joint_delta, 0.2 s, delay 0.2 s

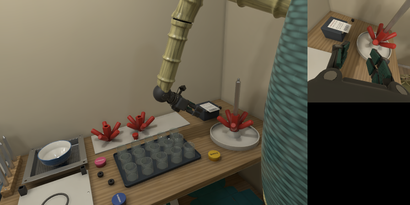R joints 114 5 11 100 -69 -68 -8, 660 -336 172, -23 -75 -62, -95 32 -3, 60. Torso joints 818. Camera 72 430 673, 70 -58 -42, -67 -74 -9

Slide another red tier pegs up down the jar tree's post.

R460457524394481489435500
